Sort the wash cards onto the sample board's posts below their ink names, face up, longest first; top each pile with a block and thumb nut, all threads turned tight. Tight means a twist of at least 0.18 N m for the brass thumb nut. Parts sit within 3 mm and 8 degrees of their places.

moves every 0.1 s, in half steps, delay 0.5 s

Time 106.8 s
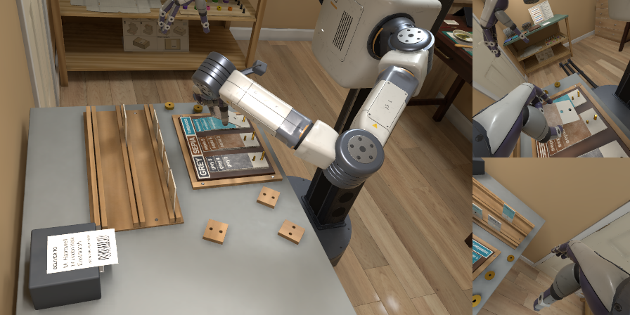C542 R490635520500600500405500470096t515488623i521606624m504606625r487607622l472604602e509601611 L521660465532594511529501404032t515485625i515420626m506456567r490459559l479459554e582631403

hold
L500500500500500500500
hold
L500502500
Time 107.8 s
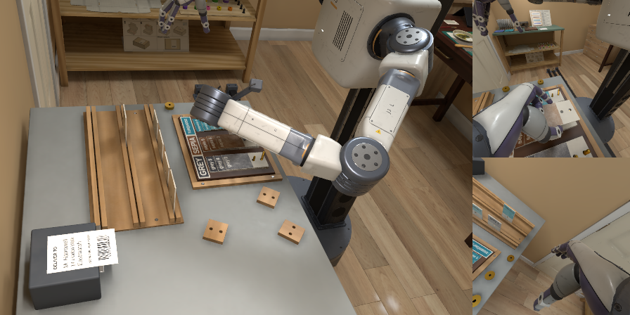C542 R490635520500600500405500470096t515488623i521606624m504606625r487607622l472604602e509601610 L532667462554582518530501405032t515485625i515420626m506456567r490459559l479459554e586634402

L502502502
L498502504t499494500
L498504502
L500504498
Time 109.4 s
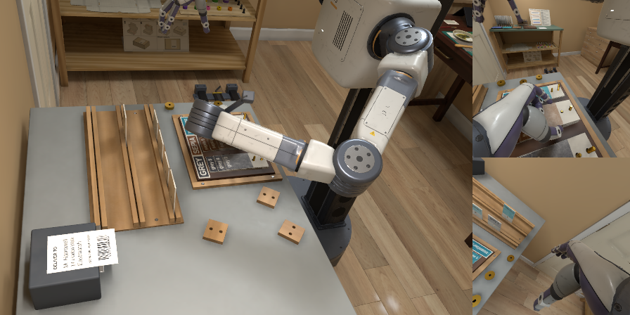C542 R490635520500600500405500470096t515488623i521606624m504606625r487607622l472604602e509601610 L532675462560578519529501404032t515485625i515420626m506456567r490458559l479459554e585638405

Lt500499500i500502500
L500500500t500501500i500499500
L500492498500500502500t500503500i500497500
L500482498498500504500t500505500i500495500
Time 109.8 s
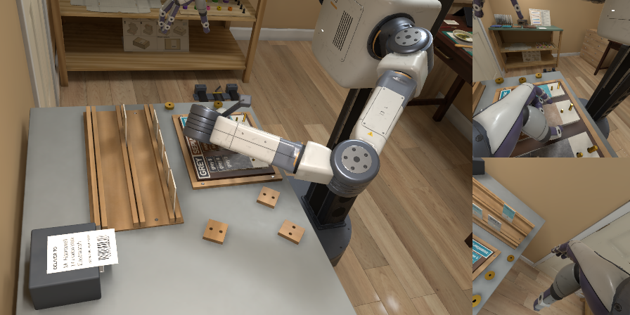C542 R490635520500600500405500470096t515488623i521606624m504606625r487607622l472604602e509601610 L532676462560577519529501404032t515485625i515420626m506456567r490458559l479459554e585639405

L498472496497500508500t500506500i500495500m500501503r500501503l500501502
L497466490496500514500i500498500m500501505r500501505l500502503
L488456464491500529500m500500505r500501505
L477448437484500549500m500500504r500501503l501501502e538454464
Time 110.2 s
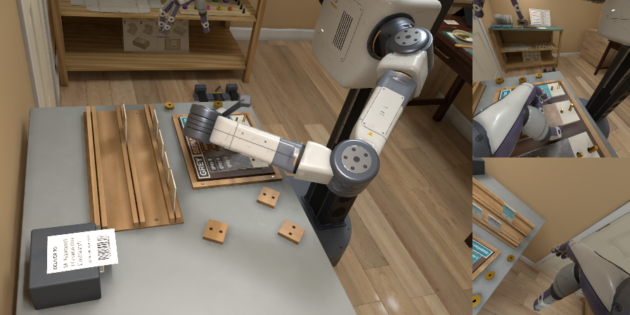C542 R490635520500600500405500470096t515488623i521606624m504606625r487607622l472604602e509601610 L532676462560578519529501404034t515486625i515419626m506456567r490458559l479459554e585639405

L471452418481500562500r500500502l500500502
L472468414480500566500m500500502l500500502
L472480414480500568500
L472486414480500568500l500500501
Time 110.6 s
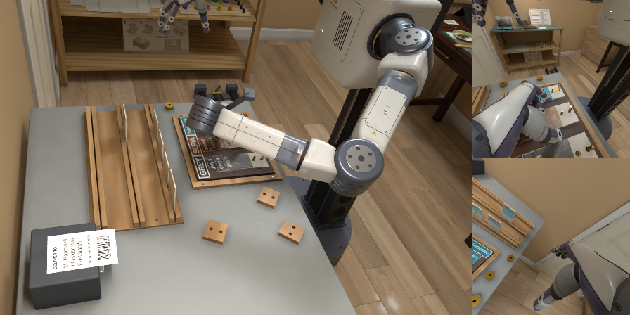C542 R490635521500600500405500470096t515488623i521606624m504606625r487607622l472604602e509601611 L531670460554583517529501404042t515492625i515414626m506457571r490459563l479461556e587635402

L472492416480500566500
L472496416478500566500
L468502416478502568500
L464506413480502568500e573486492
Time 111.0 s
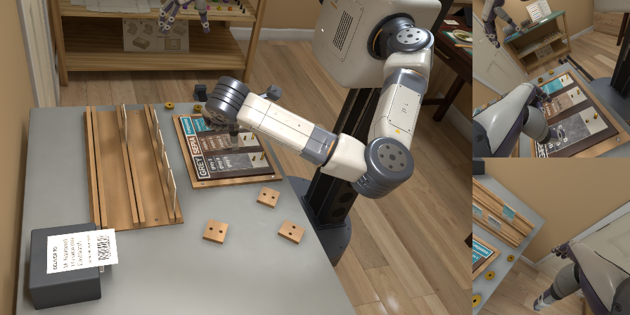C542 R490635520500600500405500470096t515488623i521606624m504606625r487607622l472604602e509601611 L525662446519598506529501404042t515493625i515414626m506457574r490460565l479461558e596628396

L463510419483500560500
L464512425484500550500
L470514444488500537500
L476514465491500523500
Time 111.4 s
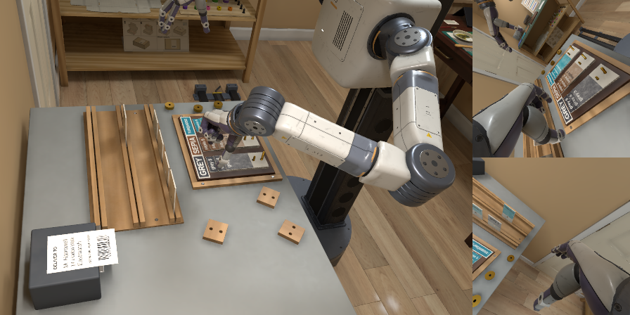C542 R490635520500600500405500470096t515488623i521606624m504606625r487607622l472604602e509601611 L516660427470595492529501404042t515493625i515414626m506456574r490459566l478461559e613625391

L487510486497500512500
hold
hold
hold
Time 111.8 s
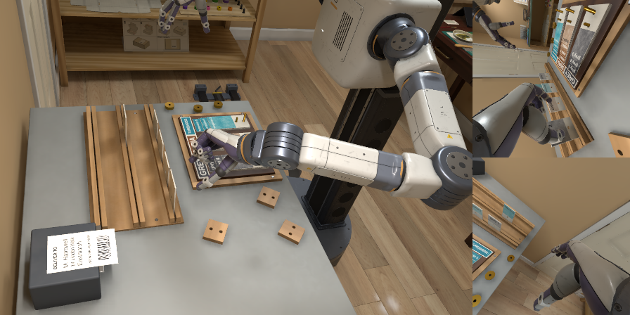C542 R490635520500600500405500470096t515488623i521606624m504606625r487607622l472604602e509601611 L507661410434572481527500404042t515493625i515414626m506456574r490459566l478461559e624624390

L500500500
L498502500
L488510497
L478518495
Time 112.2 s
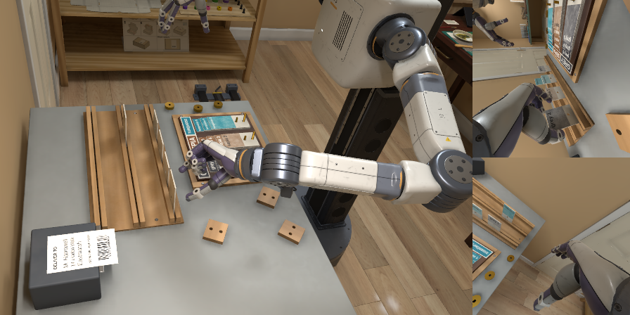C542 R490635521500600500405500470096t515488623i521606624m504606625r487607622l472604602e509601610 L504662405426564479528500404042t515493625i515414626m506456574r490459566l478461559e625626391

L474522495
L476520495
L482516496
L488512497
L494506497
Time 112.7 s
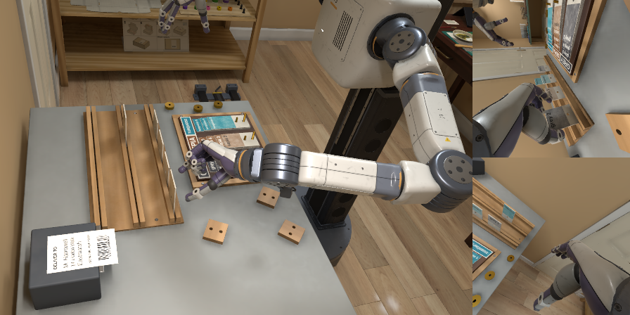C542 R490635521500600500405500470096t515488623i521606624m504606625r487607622l472604602e509601610 L503663405426564479527500404042t515493625i515414626m506456574r490459566l478461559e624627391

hold
hold
hold
Lt500497500i500504500
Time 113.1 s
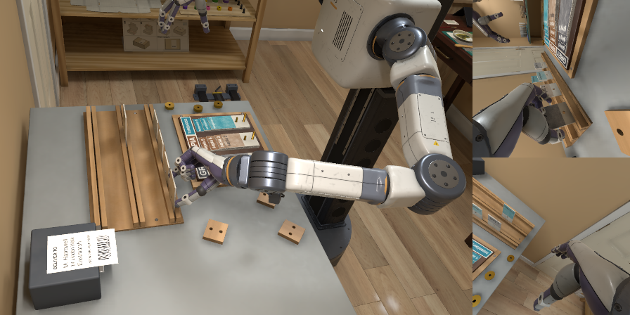C542 R490635520500600500405500470096t515488623i521606624m504606625r487607622l472604602e509601610 L498667404426564479527500404042t515493625i515414626m506456574r490459566l478461559e619632392

hold
L498500500i500504500
Lt500498500i500504500
Lt500497500i500505500
Li500505500
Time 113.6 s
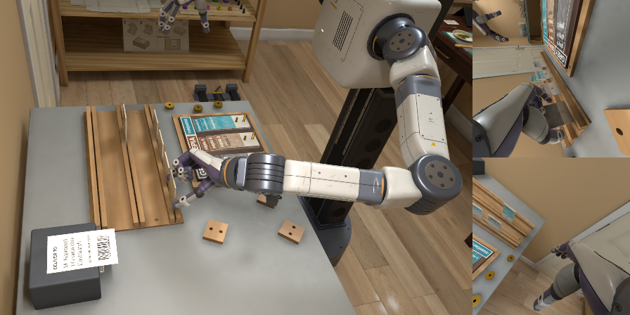C542 R490635520500600500405500470096t515488623i521606624m504606625r487607622l472604602e509601610 L498668404426564479527500404041t515492625i515415626m506456574r490459566l478461559e619632392

Lt500497500i500505500
Li500503499m500500499
Lt500495499i500505499m500500497r500500497l501499498
hold
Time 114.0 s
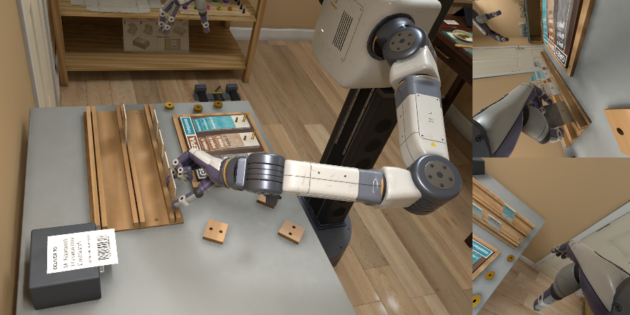C542 R490635520500600500405500470096t515488623i521606624m504606625r487607622l472604602e509601610 L497668404426564479527500404035t515489625i515421626m506456574r490459566l478461559e618632393

L500496500t500493499i500506499m500500497r500500497l501500497
L500486500m500500497r500500497l500500498
L500482500i501506500m500500497l500500498
L500484500t500494500m500500497r499499498l500499498
L500492500
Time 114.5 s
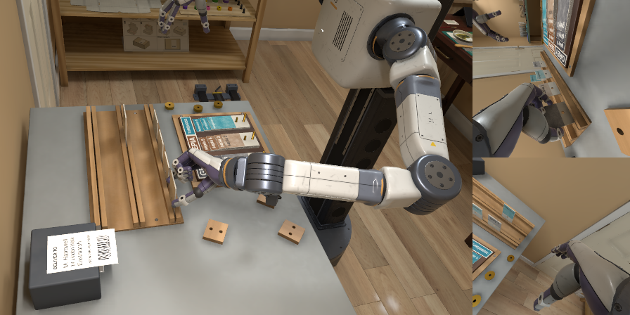C542 R490635520500600500405500470096t515488623i521606624m504606625r487607622l472604602e509601610 L497668404426564479527500404034t515488624i515423625m506456572r490459564l479461558e618632393

hold
hold
L502480500500500496500
L504460504503500490500
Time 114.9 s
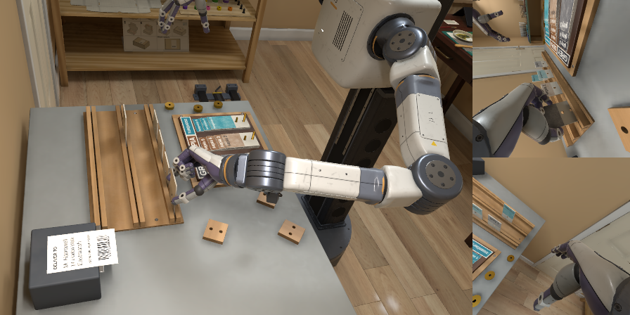C542 R490635520500600500405500470096t515488623i521606624m504606625r487607622l472604602e509601610 L497665404426564479527500404033t515488624i515423625m506456569r490459561l479461555e618631392

L516450518507500479500
L530456536512500465500
L541468545513500457500
L545482549513500453500e480474496
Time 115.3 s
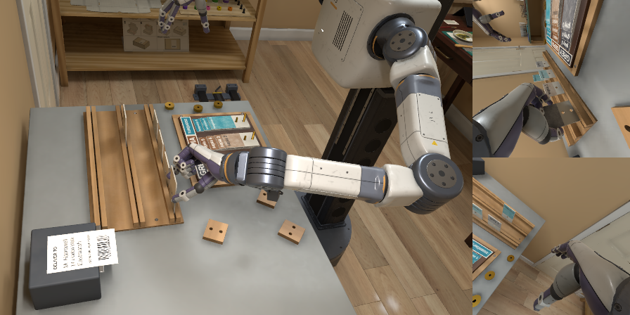C542 R490635520500600500405500470096t515488623i521606624m504606625r487607622l472604602e509601610 L497664404426564479527500404033t515488624i515423626m506456567r490459560l479460554e618630392

L545494549516500451500
L543498549516500450500
L539504547516500450500
L537508547516500450500
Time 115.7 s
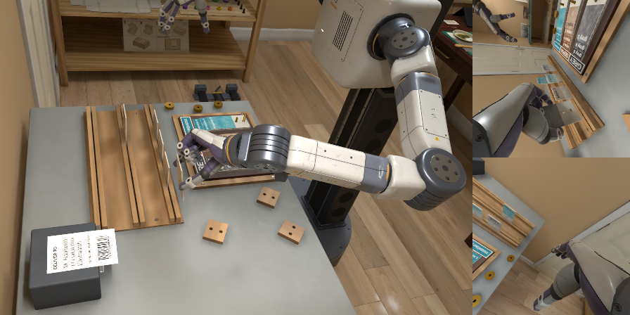C542 R490635521500600500405500470096t515488623i521606624m504606625r487607622l472604602e509601610 L502655409439578483528501404033t515488624i515423626m506456567r490459560l479460554e615625391

L539510545516500451500
L539512545516500451500
L539514545516500450500
L539518547516500450500
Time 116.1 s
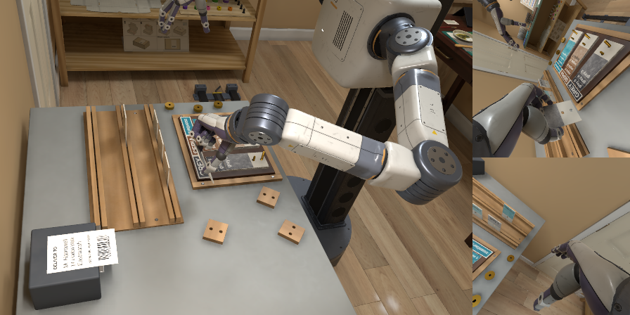C542 R490635520500600500405500470096t515488623i521606624m504606625r487607622l472604602e509601610 L513655419470595492528501404033t515488624i515423626m506456567r490459560l479460554e609623391

L541522549516500451500
L541526547515500453500
L537526543513500459500e485512508
L532528536510500467500
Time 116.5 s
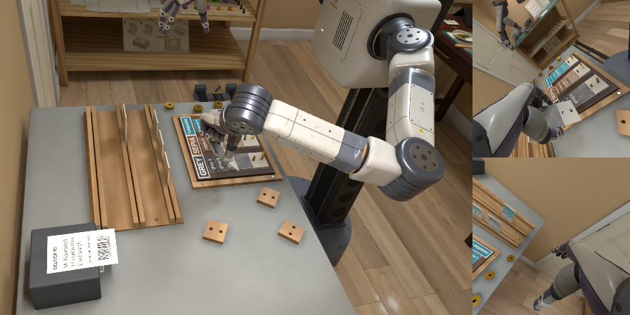C542 R490635520500600500405500470096t515488623i521606624m504606625r487607622l472604602e509601610 L523657429505600503529501404033t515488624i515423626m506456567r490459560l479460554e601624393

L523526527509500475500
L514522518506500485500
L507512507503500492500
hold
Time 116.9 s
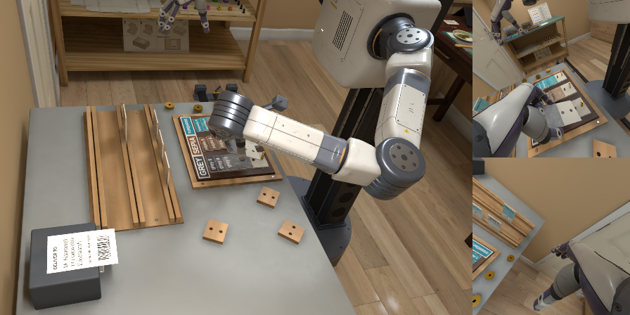C542 R490635520500600500405500470096t515488623i521606624m504606625r487607622l472604602e509601610 L532661439538592513529502404033t515488624i515423626m506456567r490459560l479460554e597628395

hold
hold
L500508500
L500514500502500502500
